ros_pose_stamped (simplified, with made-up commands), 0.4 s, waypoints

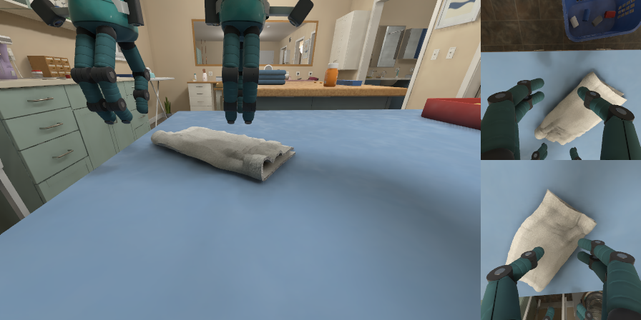R 477 0 84, 0 2 -100, -100 2 0, 51, tips 0 -35 145, 12 34 146, -12 34 147. L 478 164 84, 0 -2 -100, 100 -2 0, 51, tips 0 35 146, 12 -34 147, -12 -34 146. Base. Head 0 24. Camera 186 0 128, 91 0 -41, 0 -100 0
right_pose: {position: {x: 0.4774, y: 0.0002, z: 0.0844}, orientation: {x: -0.701, y: 0.713, z: 0.009, w: 0.009}}
right_gripper: {position: 0.0515}
right_thumb: {thumb_x: 0.0000, thumb_y: -0.0349, thumb_z: 0.1453}
right_index: {index_x: 0.0115, index_y: 0.0338, index_z: 0.1463}
right_middle: {middle_x: -0.0115, middle_y: 0.0336, middle_z: 0.1468}
left_pose: {position: {x: 0.4778, y: 0.1641, z: 0.0842}, orientation: {x: 0.714, y: 0.700, z: -0.009, w: 0.006}}
left_gripper: {position: 0.0512}
left_thumb: {thumb_x: 0.0000, thumb_y: 0.0346, thumb_z: 0.1457}
left_index: {index_x: 0.0115, index_y: -0.0336, index_z: 0.1466}
left_middle: {middle_x: -0.0115, middle_y: -0.0337, middle_z: 0.1464}
base: {forward: 0.0000, left: 0.0000, turn_left: 0.000}
head: {pan: 0.000, tilt: 0.419}

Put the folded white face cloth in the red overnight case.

right_pose: {position: {x: 0.5300, y: 0.0059, z: 0.0825}, orientation: {x: -0.848, y: 0.530, z: 0.023, w: 0.014}}
right_gripper: {position: 0.0519}
right_thumb: {thumb_x: 0.0000, thumb_y: -0.0348, thumb_z: 0.1452}
right_index: {index_x: 0.0115, index_y: 0.0334, index_z: 0.1462}
right_middle: {middle_x: -0.0115, middle_y: 0.0333, middle_z: 0.1467}
left_pose: {position: {x: 0.4718, y: 0.1212, z: 0.0820}, orientation: {x: 0.530, y: 0.848, z: -0.017, w: 0.019}}
left_gripper: {position: 0.0513}
left_thumb: {thumb_x: 0.0000, thumb_y: 0.0344, thumb_z: 0.1456}
left_index: {index_x: 0.0115, index_y: -0.0337, index_z: 0.1465}
left_middle: {middle_x: -0.0115, middle_y: -0.0331, middle_z: 0.1463}
base: {forward: 0.0001, left: 0.0000, turn_left: 0.000}
head: {pan: -0.001, tilt: 0.418}
